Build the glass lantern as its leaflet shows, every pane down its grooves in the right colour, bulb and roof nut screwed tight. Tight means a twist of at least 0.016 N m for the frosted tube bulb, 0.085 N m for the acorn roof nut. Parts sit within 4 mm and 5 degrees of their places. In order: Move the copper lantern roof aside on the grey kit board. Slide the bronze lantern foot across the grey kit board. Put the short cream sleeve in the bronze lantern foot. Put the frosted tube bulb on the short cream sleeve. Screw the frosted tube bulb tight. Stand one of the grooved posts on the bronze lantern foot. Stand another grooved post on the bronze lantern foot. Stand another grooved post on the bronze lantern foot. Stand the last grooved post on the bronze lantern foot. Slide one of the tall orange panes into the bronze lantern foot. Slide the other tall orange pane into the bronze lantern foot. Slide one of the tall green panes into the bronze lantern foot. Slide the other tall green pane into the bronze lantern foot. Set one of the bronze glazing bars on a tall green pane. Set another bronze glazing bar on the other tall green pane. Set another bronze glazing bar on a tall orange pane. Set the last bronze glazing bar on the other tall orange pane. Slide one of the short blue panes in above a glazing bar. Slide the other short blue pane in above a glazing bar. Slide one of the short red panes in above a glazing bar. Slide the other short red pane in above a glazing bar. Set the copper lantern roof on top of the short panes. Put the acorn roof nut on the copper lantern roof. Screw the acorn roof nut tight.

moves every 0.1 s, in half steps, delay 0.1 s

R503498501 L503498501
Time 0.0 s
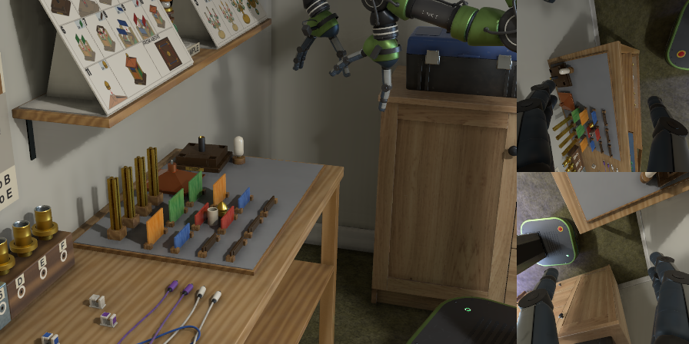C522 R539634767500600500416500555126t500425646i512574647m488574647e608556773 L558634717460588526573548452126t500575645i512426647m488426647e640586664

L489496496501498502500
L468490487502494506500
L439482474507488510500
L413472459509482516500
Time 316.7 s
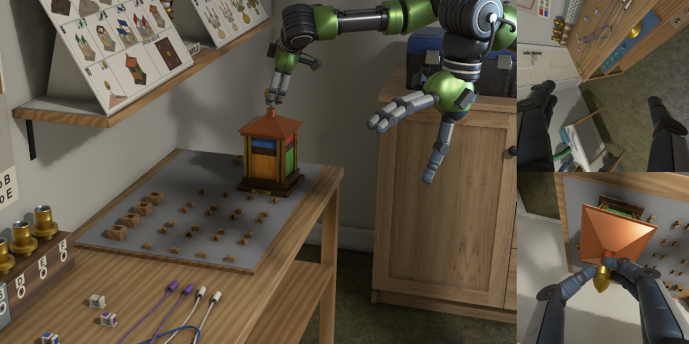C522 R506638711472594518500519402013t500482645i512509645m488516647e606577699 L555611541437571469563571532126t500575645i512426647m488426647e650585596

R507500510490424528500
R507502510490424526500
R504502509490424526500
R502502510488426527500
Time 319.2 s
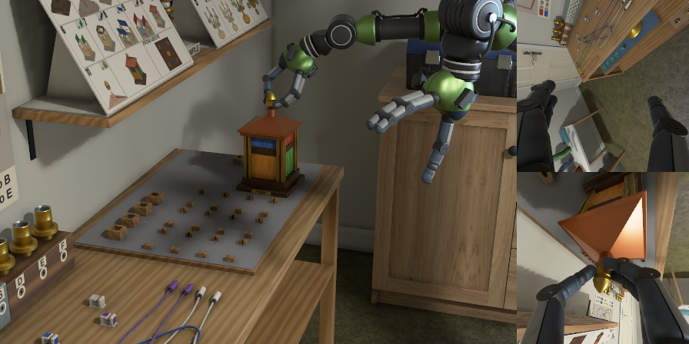C522 R506642713450580467575521438012t500482645i512507644m488516647e631584707 L555611541437571469563571532126t500575645i512426647m488426647e650585596

Rt500505499i500503502m500493497
hold
hold
hold
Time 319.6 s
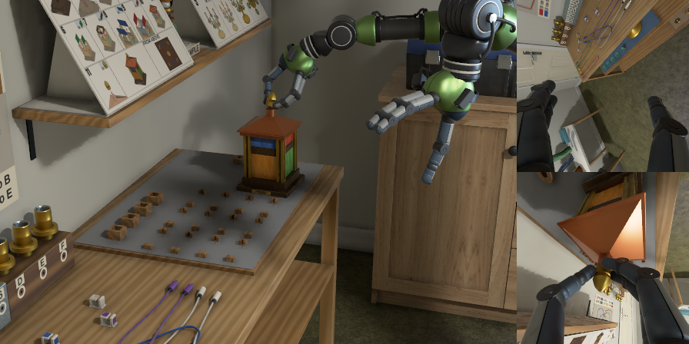C522 R506642713450580467575521438012t500482645i512506644m488516646e631584707 L555611541437571469563571532126t500575645i512426647m488426647e650585596

R502502499t500504499i500503502m500495498
Rt500501500i500501501m500498500
Rt500499500i500501500m500501500
Rt500498500i500502500m500502500
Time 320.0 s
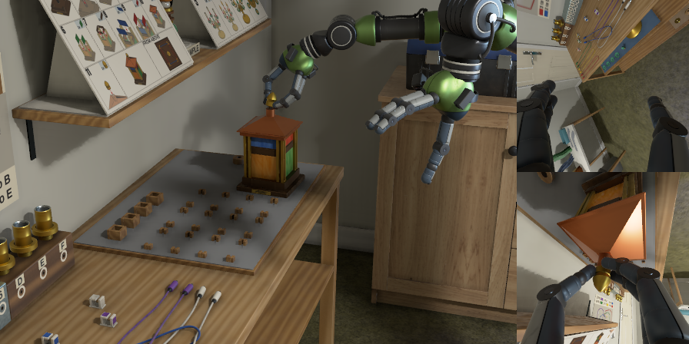C522 R506642713450581467575521438013t500481646i512506644m488516647e631584707 L555611541437571469563571532126t500575645i512426647m488426647e650585596

Rt500497500i500504501m500503500
Rt500496500i500506501m500504500
Rt500493500i500518503m500507500
Rt500495500i500520503
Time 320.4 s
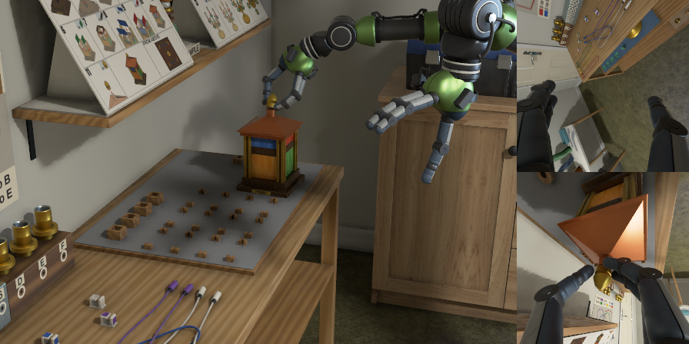C522 R506642713451581467575521438020t500478646i512510644m488520647e631584707 L555611541437571469563571532126t500575645i512426647m488426647e650585596

hold
Ri500506501
hold
Ri500498500
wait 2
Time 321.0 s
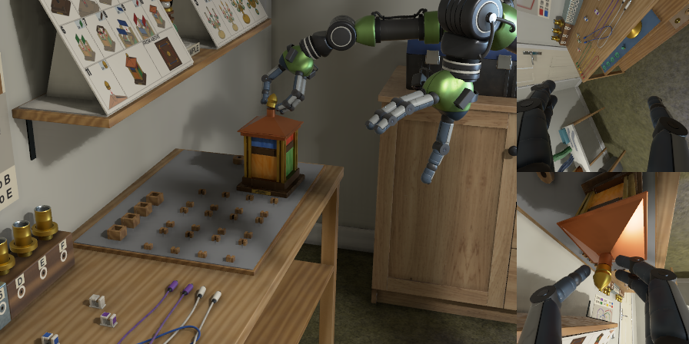C522 R506642713451581467575521438034t500474646i512526647m488525647e631584707 L555611541437571469563571532126t500575645i512426647m488426647e650585596

R501496497501516493500
R500494496503534486500
R498490494504552479500
R496488495505566472500
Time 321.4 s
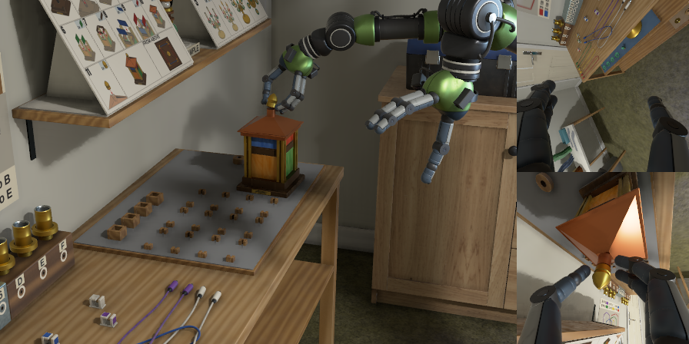C522 R506642712452583473569518430034t500474646i512525647m488525647e630584707 L555611541437571469563571532126t500575645i512426647m488426647e650585596

R493484494504576468500
R493484494501582467500
R493486494496584465500
R493488494491584465500
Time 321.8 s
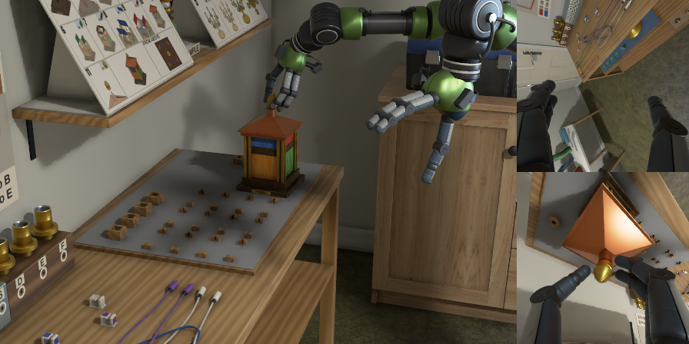C522 R505640711460592493536508407034t500474646i512525647m488525647e621582704 L555611541437571469563571532126t500575645i512426647m488426647e650585596

R494492496485582465500
R497494497480582465500
R497496499477582466500
R500498500474580470500
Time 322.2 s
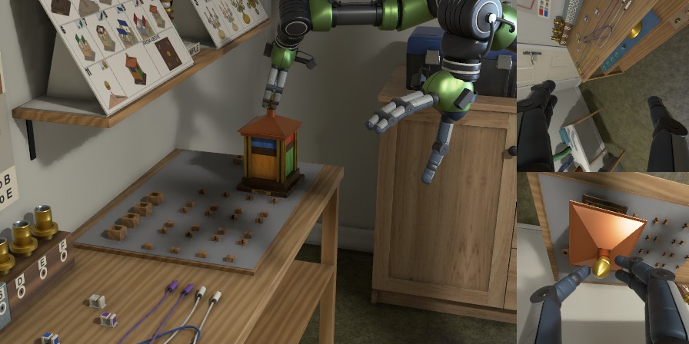C522 R504640711477597500489497401034t500474646i512525647m488525647e603576702 L555611541437571469563571532126t500575645i512426647m488426647e650585596

R501500502471576473500
R502500504472568480500
R502498504476552484500
R503498503485532491500
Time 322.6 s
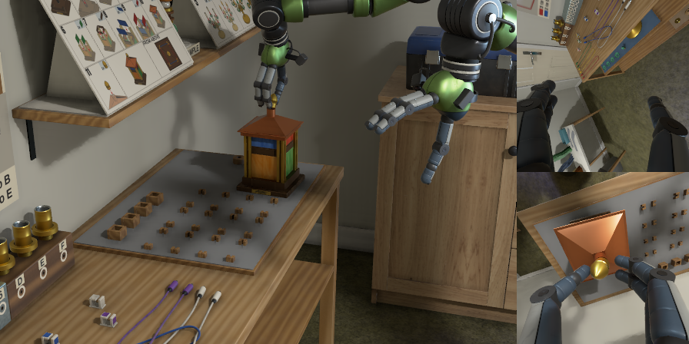C522 R504640711489599491448487416034t500474646i512525647m488525647e587566703 L555611541437571469563571532126t500575645i512426647m488426647e650585596

hold
hold
hold
hold
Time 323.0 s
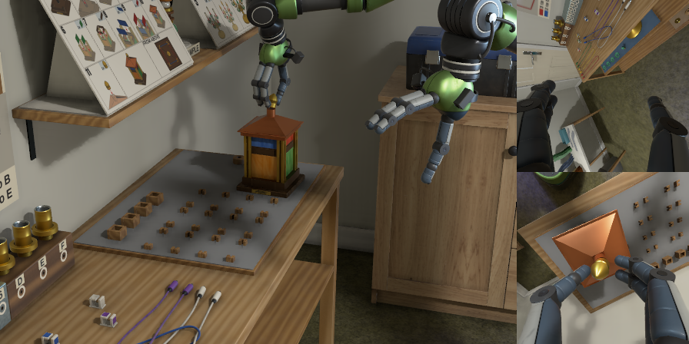C522 R504640711490599488439484422034t500474646i512525647m488525647e583563705 L555611541437571469563571532126t500575645i512426647m488426647e650585596

Rt500506500i500495500m500495500
hold
Ri500495500m500495500
Rt500506500i500495500m500495500
Rt500506500i500495500m500495500
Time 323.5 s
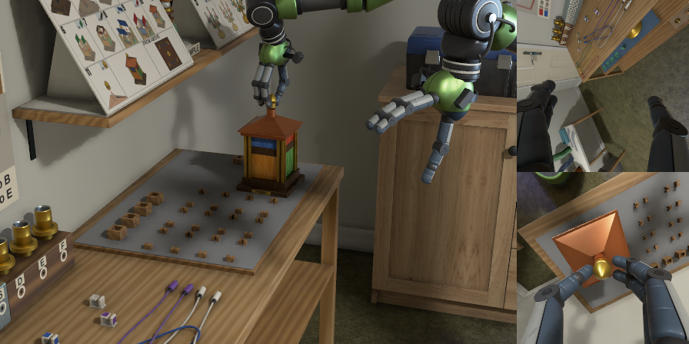C522 R504640711491599488439484422025t500479646i512521647m488521647e583563705 L555611541437571469563571532126t500575645i512426647m488426647e650585596

Ri500495500m500495500
Rt500500499i500498500m500495500
Ri500500499m500495500
Rm500495500
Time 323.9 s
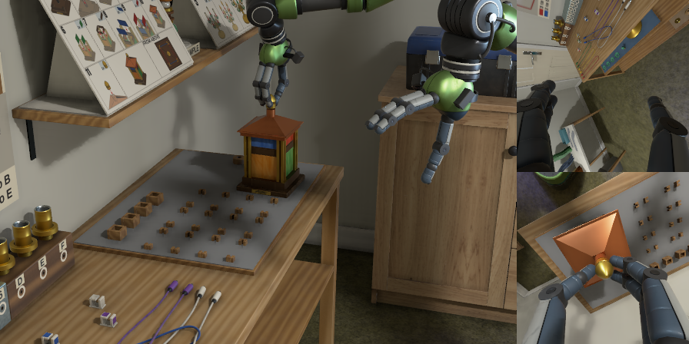C522 R504640711491599488439485422017t500482646i512518647m488516647e583563705 L555611541437571469563571532126t500575645i512426647m488426647e650585596

R502498499t500501500i500499500m500499500
Rt500505499i500496500m500498499
Rt500506498i500495499
Rt500506498m500497498
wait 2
R503500501t500506499i500495499m500496499
R503500501500504500500
R504500498500532500500t500506498
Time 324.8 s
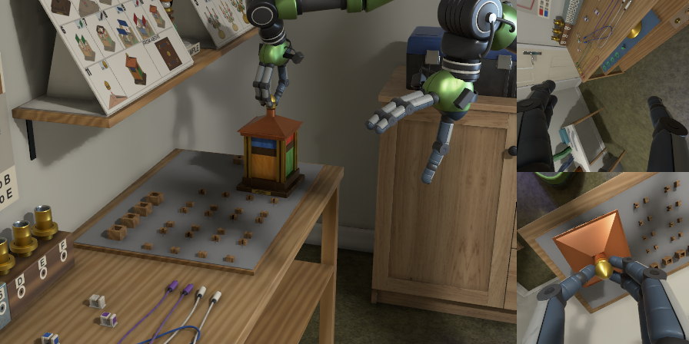C522 R504640711491599488439485422015t500482645i512516647m488514646e583563705 L555611541437571469563571532126t500575645i512426647m488426647e650585596

R504500498500564500500i500495498m500495498
R506500498500598500500
R506500498500620500500
R505500496500634500500
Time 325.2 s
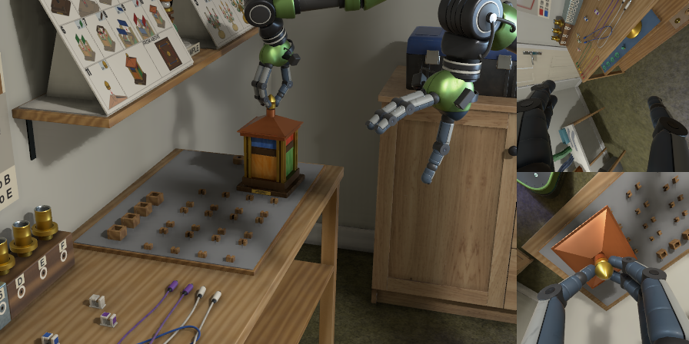C522 R504640711487599491419484444015t500483645i512516646m488513646e581561706 L555611541437571469563571532126t500575645i512426647m488426647e650585596

R505500496499638498500
R505500496497640499500t500507498i500495498
R503500497497640499500t500508497i500494498m500494498
R503500497498640501500
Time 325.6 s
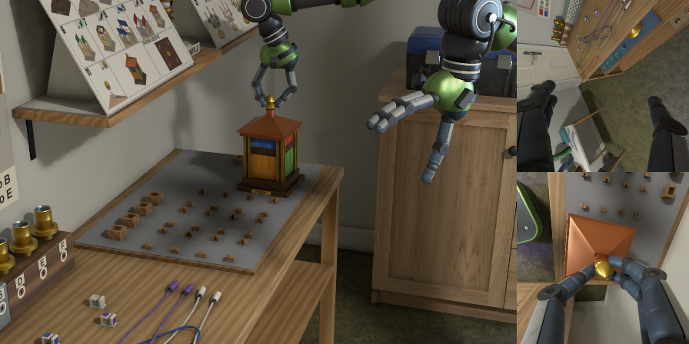C522 R504640710484599503403484517015t500483645i512516646m488513646e579560708 L555611541437571469563571532126t500575645i512426647m488426647e650585596

R501500497498640501500
R501500497498640501500i500493498
R499498498498642501500
R499500498498642501500
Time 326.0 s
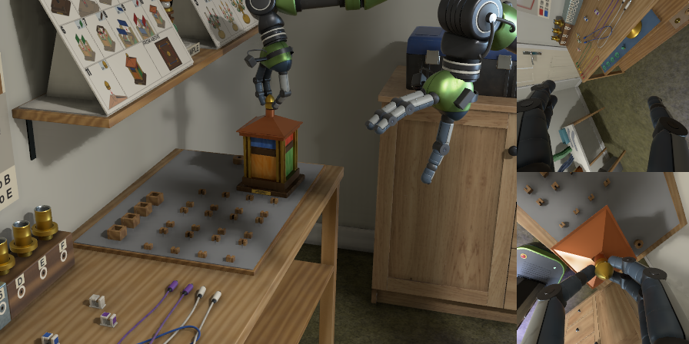C522 R504640710491599514446483583014t500483645i512516646m488513646e584563710 L555611541437571469563571532126t500575645i512426647m488426647e650585596

R497500499498642501500
R497498499498640501500
R498498501498640501500
R498500501499640503500
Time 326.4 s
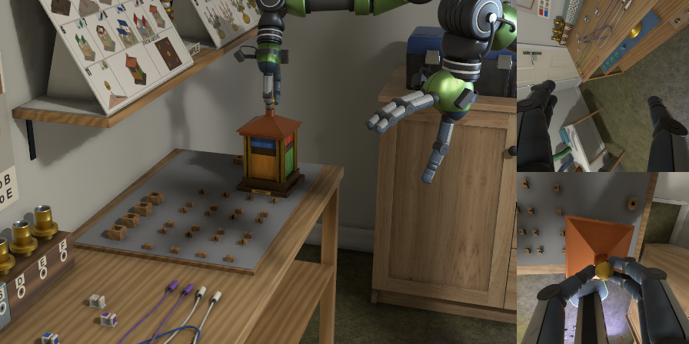C522 R504641710505599516524483596014t500483645i512516646m488513646e590568710 L555611541437571469563571532126t500575645i512426647m488426647e650585596

R499500503501640502500
R499500503501634502500
R499498503501620502500
R498498501500582504500
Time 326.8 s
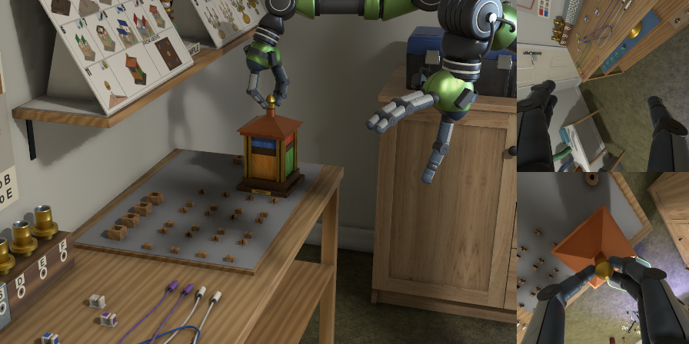C522 R503641710515599508586483548014t500483645i512516646m488513646e596572709 L555611541437571469563571532126t500575645i512426647m488426647e650585596

R500498500500544504500t500506499i500494498m500495498
R502500499501516502500t500504499i500495498m500496499
hold
hold
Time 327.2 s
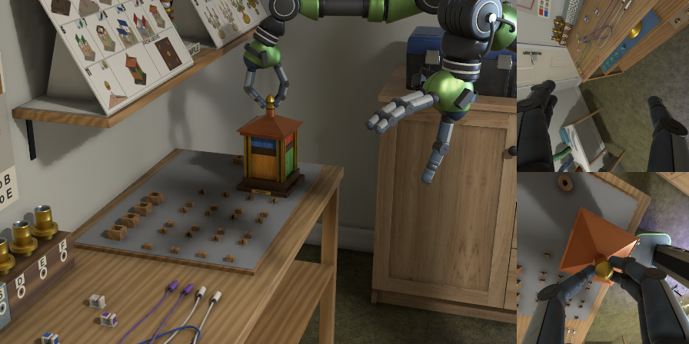C522 R503640710515599502598485515014t500483645i512516646m488513646e598573708 L555611541437571469563571532126t500575645i512426647m488426647e650585596

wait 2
Rt500502499i500498499m500498499
Rt500499500i500501500m500501500
Rt500498500i500502500m500502500
Rt500497500i500503500m500503500
R501498502t500496500i500504500m500504500
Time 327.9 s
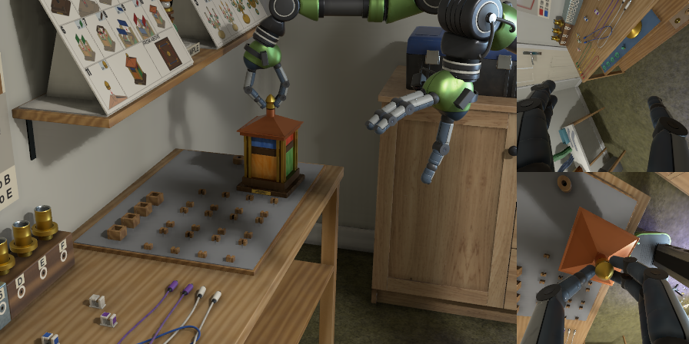C522 R503641710515599503598484514018t500481645i512518646m488515647e598573707 L555611541437571469563571532126t500575645i512426647m488426647e650585596

Rt500495500i500505500m500508500
hold
Ri500502500m500505500
hold
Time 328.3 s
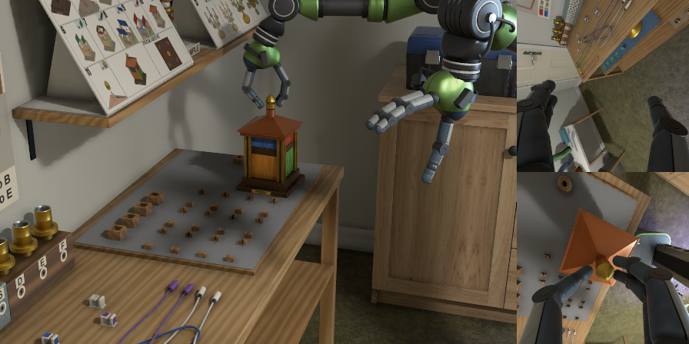C522 R503641710515599503598484514028t500477645i512523646m488522647e598573707 L555611541437571469563571532126t500575645i512426647m488426647e650585596

hold
R504498498500476500500
R504498498500444500500
R504498500500408500500
R504498500500382500500
